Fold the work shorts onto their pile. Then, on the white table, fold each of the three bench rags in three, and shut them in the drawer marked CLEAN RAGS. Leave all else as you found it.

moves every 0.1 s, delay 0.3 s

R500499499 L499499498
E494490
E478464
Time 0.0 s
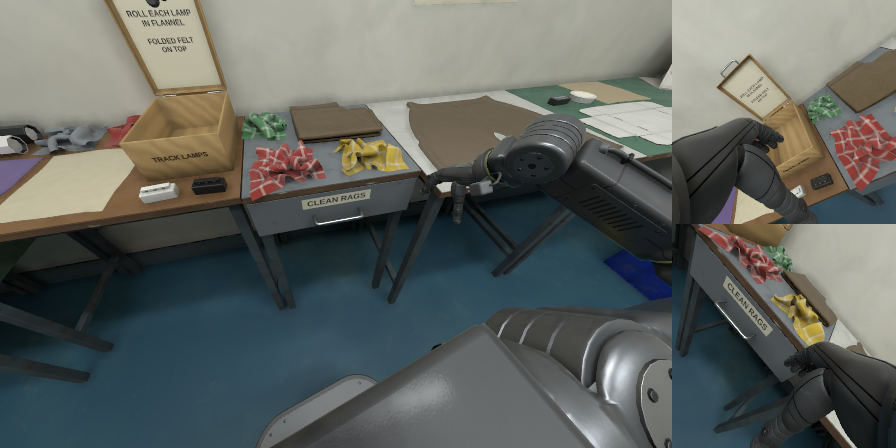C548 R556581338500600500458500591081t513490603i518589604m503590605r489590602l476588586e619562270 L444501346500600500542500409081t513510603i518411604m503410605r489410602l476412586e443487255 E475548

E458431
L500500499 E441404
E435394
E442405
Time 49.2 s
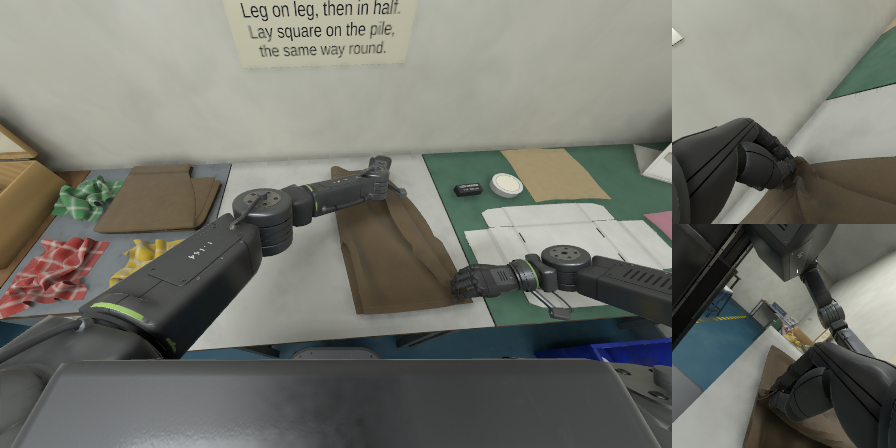C556 R569628286453588497412453496000t513530604i518540605m503540606r489539602l477540592e627551240 L538629386513590542473544414000t517459602i518451607m505463603r490462602l477460592e468577303 E500556

Rt500503498i500512501m500517501r499521502l497521502 Lt496510501i500494499m499481503r498476503l498480503
Rt499480501i500524501m500529501r500527500l499527501 Lt496532503i501483499m500467503r498471501l500471501
Rt500474501i500524500m501524500r501523499l502525499 Lt495538503i503480498m499469503r501478499l502476499
Rt500476501i500521499m501515498r501512498 Lt497531501i502482499m499482500r502490498l502488498
Rt500490500i500510499m501506498r501506499l502506498 Lt499513499i501491499m499492499r502492498l502493498
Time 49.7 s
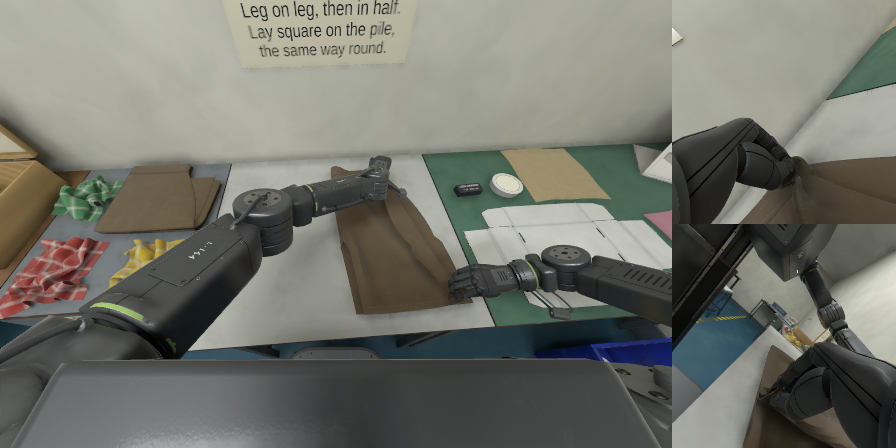C556 R569628286453588497412453496010t513530603i518551606m502555607r488557604l474558594e627551240 L538629386513590542473544414008t515466603i516445606m504447605r487442605l474442595e468577303 E500556

Rt500498500i500503500 Li500497500
Rm500501500 Lt500503500m500498500
Ri500499500 Lr500499500
hold
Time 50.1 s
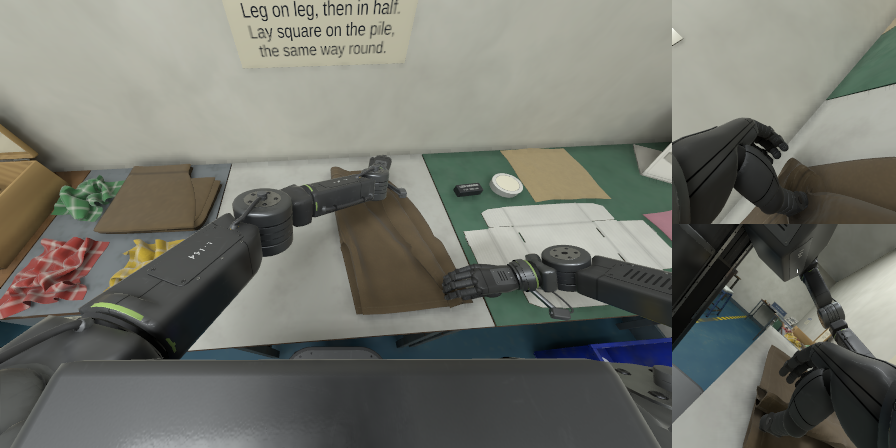C556 R569628286453588497412453496050t513508605i518571605m504570605r490570602l477571592e627551240 L538629386513590542473544414053t513493604i518428605m503428605r489429602l477427592e468577303 E500556

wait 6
Lt500502501
hold
hold
hold
hold
Lt500503499
hold
hold
hold
hold
R501491500501500497500t500494500i500506500m500506500r500506500l500506499 L498490498499500500500
R502482501501500495500t500489500i500511500m500511500r500511500l500510498 L497480496497500501500
R502473504501500491500 L493469494494500501500
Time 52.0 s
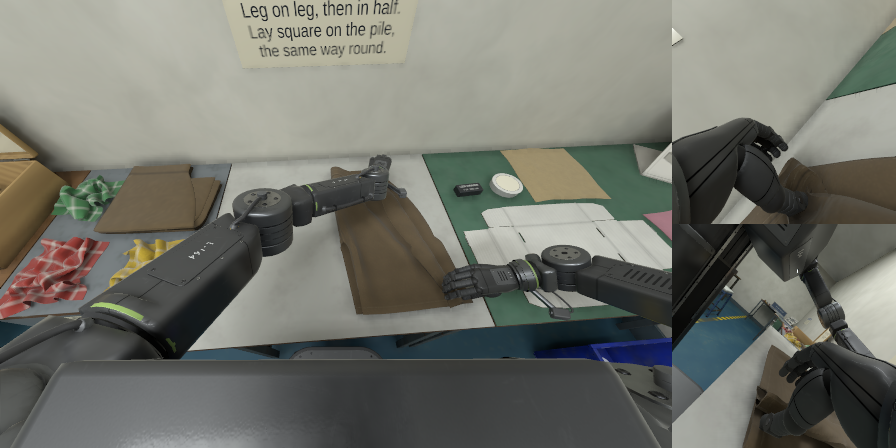C556 R569628286453588497412453496049t513508605i518570605m503570605r490570602l477572592e627551240 L538629386513590542473544414053t513493604i518427605m503428605r490428602l477426592e468577303 E500556

R500469506501500488500 L490464491492501502500t500499500
R498471509502500486500 L485465489491501502500
R495476512502499486500 L481469487491500503500
R492482515501498486500 L477473485490500503500t500499500
